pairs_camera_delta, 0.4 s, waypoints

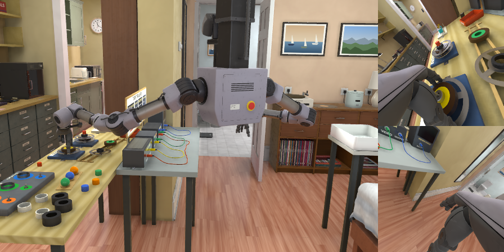R 359 47 2136, -2 98 22, -45 -20 87, 96, tips 15 -12 123, 26 105 124, 5 106 125, -16 106 122, -40 102 103. L -652 121 1750, -3 98 21, 30 21 -93, 90, tips 15 7 124, 25 -101 125, 5 -95 125, -11 -40 62, -27 -38 56. Base. Camera 555, 2 -98 -22

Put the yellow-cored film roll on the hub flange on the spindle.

R: position x=+0 y=+0 z=+0 | L: position x=+0 y=-1 z=+1 rotation rx=-0.5 ry=+0.0 rz=+0.1 grip=-2 thumb thumb_x=+0 thumb_y=-3 thumb_z=+0 index index_x=+0 index_y=+4 index_z=+0 middle middle_x=+0 middle_y=-5 middle_z=+0 ring ring_x=+0 ring_y=+0 ring_z=+3 little little_x=+0 little_y=+1 little_z=+3 | base forward=+0 left=+0 turn_left=+0.0
